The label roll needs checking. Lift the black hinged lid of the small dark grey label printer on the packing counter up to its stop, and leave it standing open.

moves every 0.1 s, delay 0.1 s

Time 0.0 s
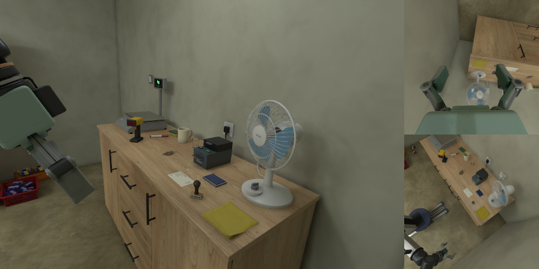C517 R456541313537590521429513569096e413497313

hold
R500500507499498499500
R501500519496495497496
R502500537493490495500
R503500553490485493494
R504501563488482492500
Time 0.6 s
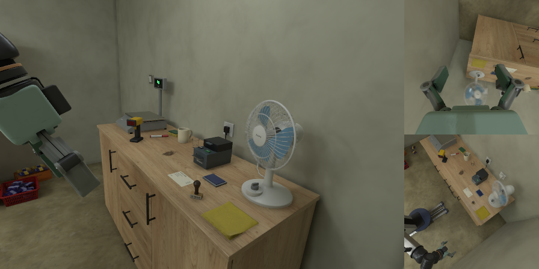C517 R456541318539590520427517566094e412497318

R504501567487481491500
R504502568486480490500
R504502568486480490495
R505503567487480490500
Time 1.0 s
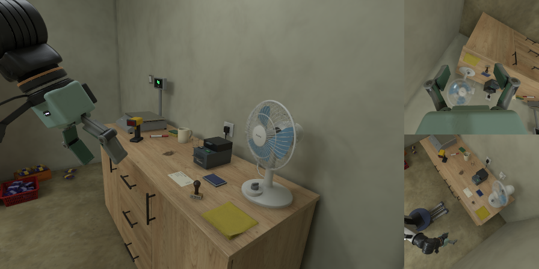C517 R456542338544589516418532547090e409498338

R505504566487480490500
R504505564487480490500
R504505563487480490496
R503505561486480490500
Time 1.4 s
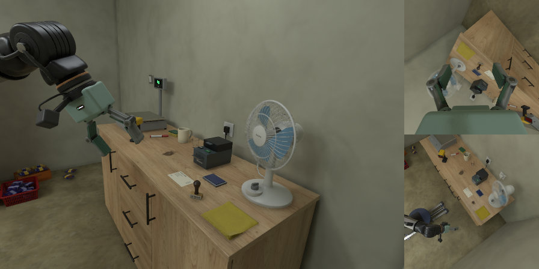C517 R457543359550585514415547523085e406501357

R504506560486480491500
R504506560486480491500
R504507559487480490495
R503508558487480490500
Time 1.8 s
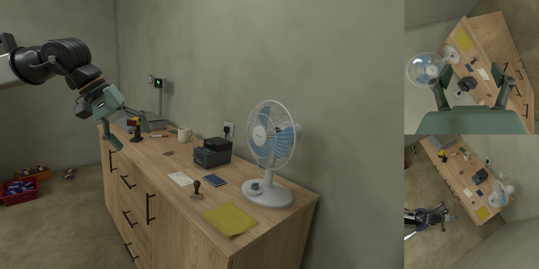C517 R458545378556582512418557497081e402505374

R503508556487480490500
R503509555487480490500
R503510553487480490495
R503510553487480490500
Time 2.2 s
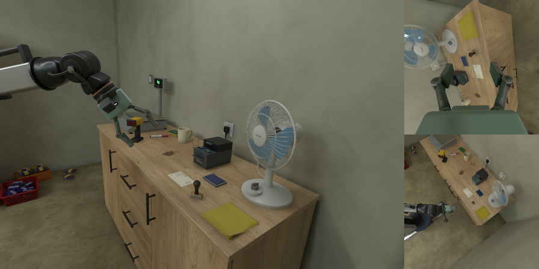C517 R459547396562577514428563471076e399509389

R503510552486480491500
R503511550486480491500
R503512549486480491496
R503513548487480490500
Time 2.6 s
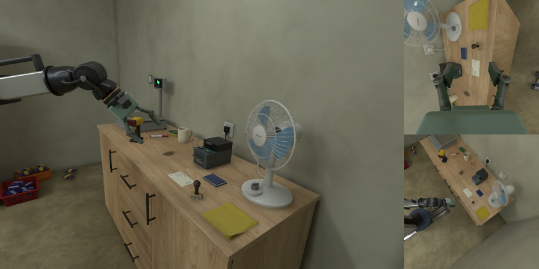C517 R459550412567572517444564448071e397514402

R503513547487480490500
R503514546487480490500
R502514545487479490500
R502514543486479490500
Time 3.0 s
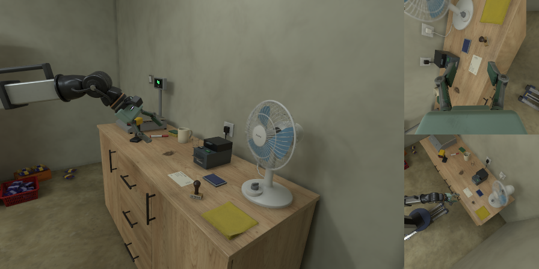C517 R460555427570568522464560429067e395520412

R502515542486480491500
R502516541486480491500
R502516540487480491500
R502517538487480490500
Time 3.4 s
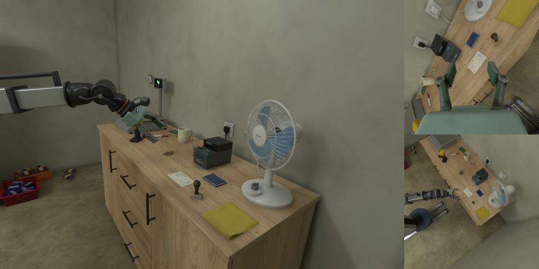C517 R460559441572564528488551415067e395526420

R502518537487480490500
R502518536487480490500
R502519536487480491500
R502520534486480490500
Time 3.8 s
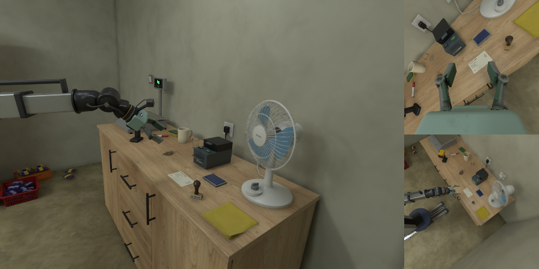C517 R461565452572560535512538408067e395532427

R501520533486480490500
R501521532486480490500
R501521531487480491500
R501521528487481491500
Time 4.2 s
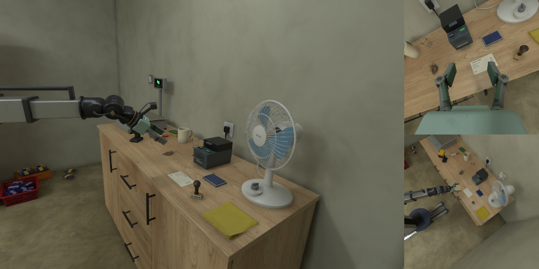C517 R461571463570558541535522409067e397539433

R501520524488482492500
R501517520490485493500
R501514516492488494500
R500510511495491496500
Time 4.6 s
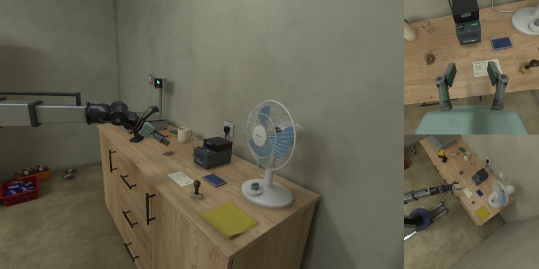C517 R461577471567557547554506416067e399544437

R500505506497495498500
R500502502
hold
hold
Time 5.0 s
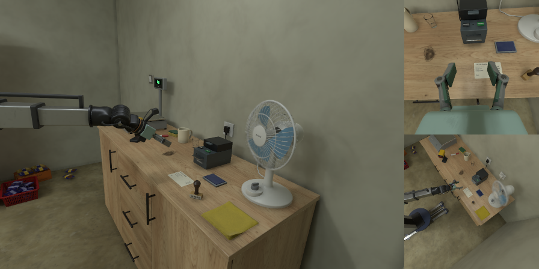C517 R461580474565557550560500420067e400547439

B501500500
B509500500
B523500500
B539500500
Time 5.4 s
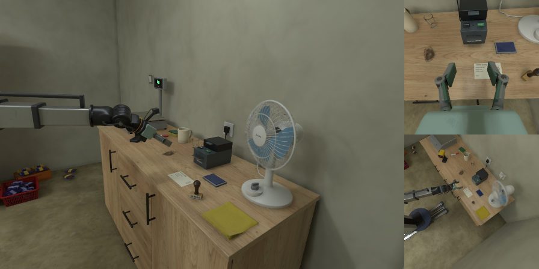C517 R462579475565557550560500420067e401547439

B551499500
B559499500
B562500500
B560500500
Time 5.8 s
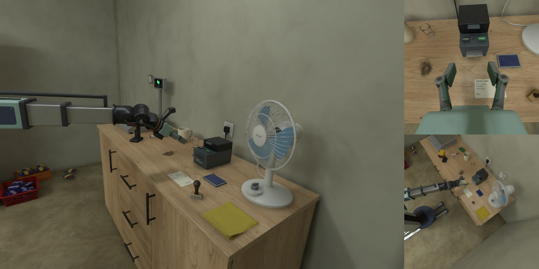C517 R480580488565557550560500420067e416547451

B554499500
B544499500
B530500500
B514500500
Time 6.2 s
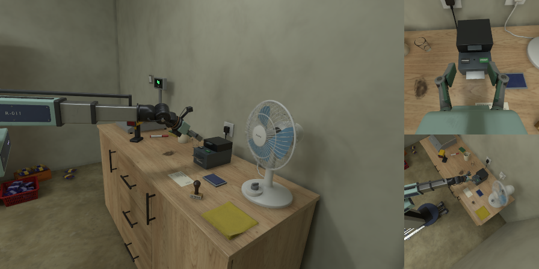C517 R497580501565557550560500420067e435547464

hold
hold
hold
hold
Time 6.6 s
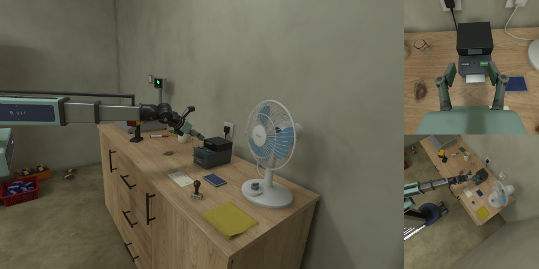C517 R498580502565557550560500420067e437547466

hold
hold
R508507503
R517514506501500499500
R526522510501500498500
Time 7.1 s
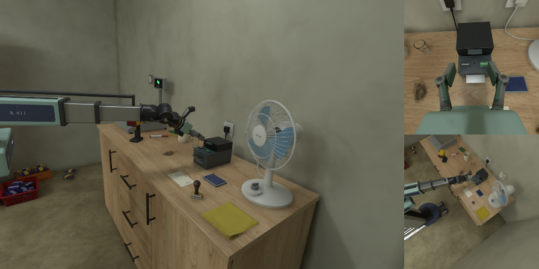C517 R499580502565557550560500420067e438547466

R530525513501500498500
R528523514501500498500
R524519513
R518515510
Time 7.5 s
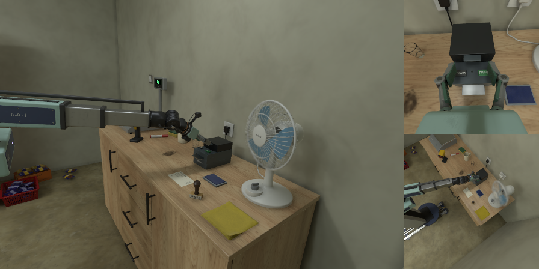C517 R508588506566555550560500420067e445554470

R513510508
hold
R503503503
hold
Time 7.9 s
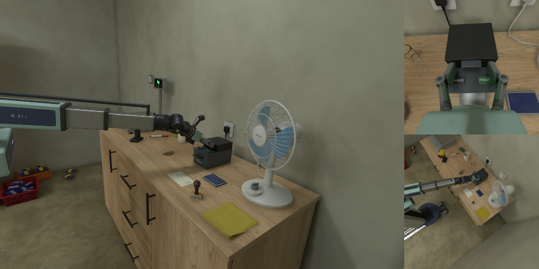C517 R512591509567555551560500420067e450557472

R500501500500500500473
hold
hold
hold
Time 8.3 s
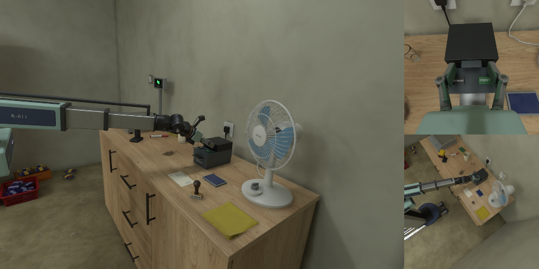C517 R512591509567555551560500420063e450558473

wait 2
R501499500
R502495501
R503489502499500502500
R506481504497500503500
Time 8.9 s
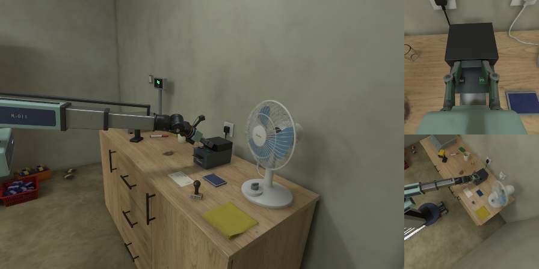C517 R512591509566555551560500420044e450558473

R509473506496500505500
R514468510495500506500
R518464513495500507500
R523464516494500507500
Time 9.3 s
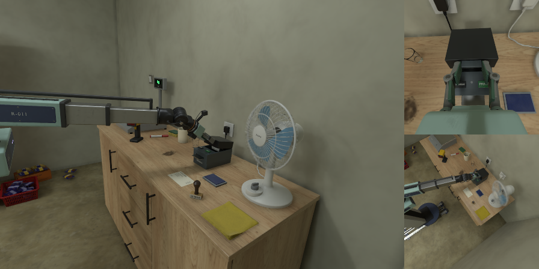C517 R514584510563560549561500421044e454549475

R526466519494500508500
R529470521493500508500
R532473523493500508500
R534478524493500508500
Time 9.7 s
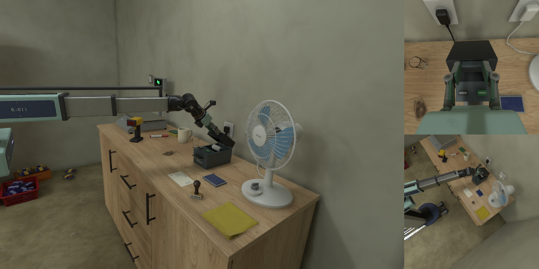C517 R521573516558568545561501421044e465536482

R536482526493500508500
R537487527494501508500
R538492527494501508500
R537497527494500508500
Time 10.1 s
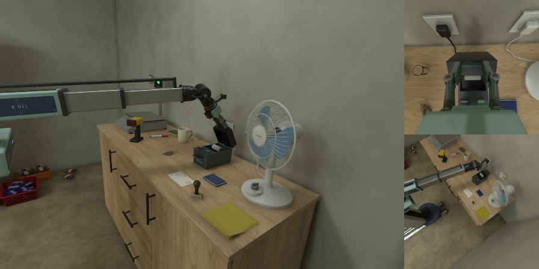C517 R532567524551576540561501421044e480526493

R537502527494500507500
R534506525494500507500
R530508522495500505500
R523508517496500504500
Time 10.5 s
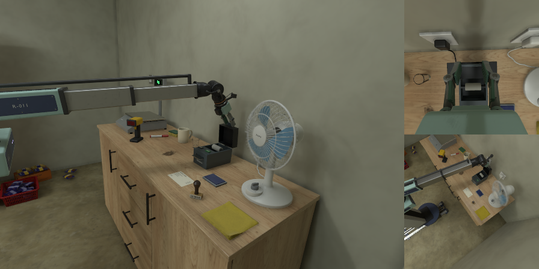C517 R544567533544583534561501420044e495522504

R517507513498500503500
R512505509498500502500
R507504506
hold
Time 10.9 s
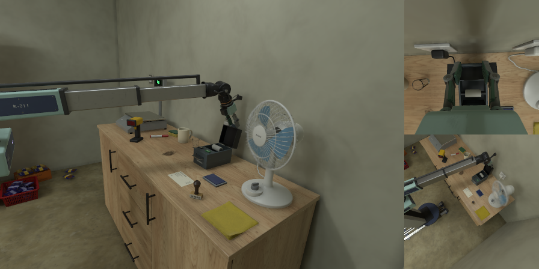C517 R550570537540587530560500420044e504523511

hold
R502501502
hold
hold
R502502501500500499523
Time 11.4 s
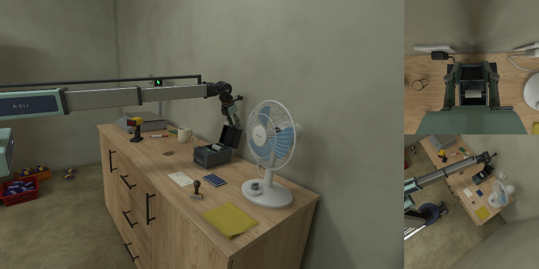C517 R550570538539587530561500420044e505523511

hold
hold
R500501500
hold
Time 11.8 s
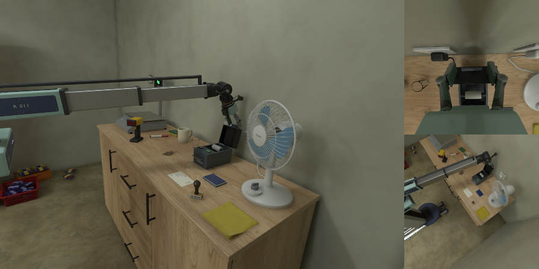C517 R551571538539587530561500420067e506523512

hold
R497495498502500498510
R492487495505500495500
R483477488508500489517
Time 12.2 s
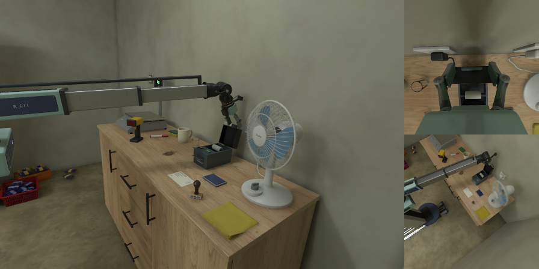C517 R551570538540587530561500420076e505523512

R472470480512500484500
R460469471514500481509
R451471464515500480500
R449477462514500481500
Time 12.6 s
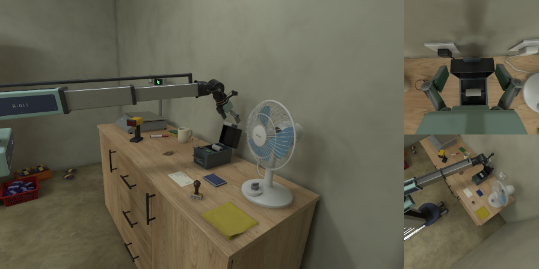C517 R544563533551577539561500421096e492521502

R452483465512500484500
R463490473508500488500
R478495484
hold
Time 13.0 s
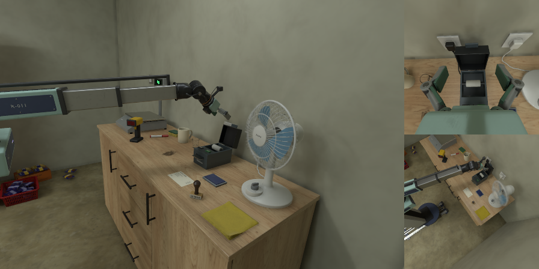C517 R529556522563560549561500421096e470525486

hold
hold
hold
hold
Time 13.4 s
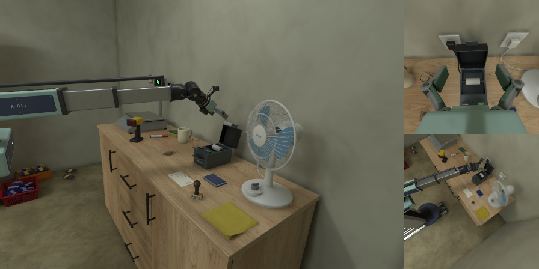C517 R527556520565558550561500421096e466525483

hold
hold
hold
hold
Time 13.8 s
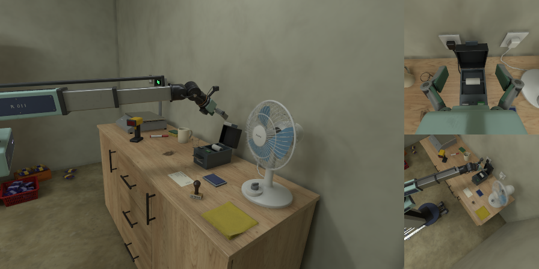C517 R527556520565558550561500421096e466525484

hold
hold
hold
hold
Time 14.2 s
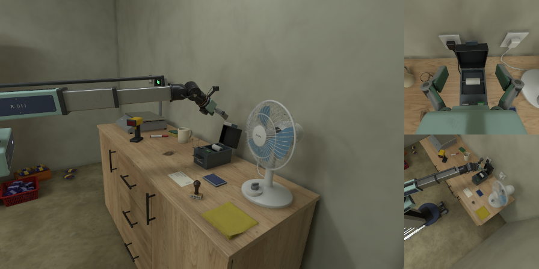C517 R527556520565558550561500421096e466525484

done
